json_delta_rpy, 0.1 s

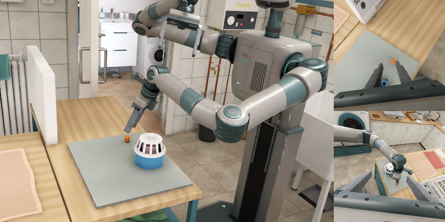R 443 -131 408, 47 50 -73, 82 -56 15, 128. L 632 -131 97, 24 -30 -92, -79 -62 0, 46. Camera 1203 947 703, -52 -76 -39, -84 53 9

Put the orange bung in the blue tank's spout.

{"left": {"position": {"x": 0.1, "y": -4.1, "z": -3.4}, "rotation": {"roll": 0.0, "pitch": 0.0, "yaw": -0.4}}}
